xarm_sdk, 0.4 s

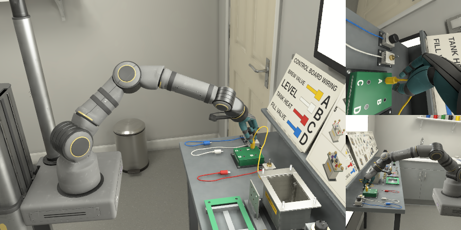R 650 114 74, 26 -23 -94, 66 75 0, 8, tips 13 25 105, 13 56 106, 6 36 62. Base. Camera 355 -951 718, 2 90 -45, 100 -5 -6
arm.set_servo_cartesian([649.8, 114.4, 73.6, -179.8, 20.0, 139.0])
arm.set_gripper_position(88)
arm.move_thumb(12.6, 25.3, 104.8)
arm.move_index(12.6, 56.2, 105.9)
arm.move_middle(5.6, 36.2, 62.3)
base.move(0.0, 0.0, 0.0)

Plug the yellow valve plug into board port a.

arm.set_servo_cartesian([649.8, 115.9, 69.9, -179.9, 20.0, 139.1])
arm.set_gripper_position(0)
arm.move_thumb(13.6, 36.1, 102.9)
arm.move_index(14.1, 43.8, 103.7)
arm.move_middle(5.6, 36.2, 61.4)
base.move(0.0, -0.1, 0.0)
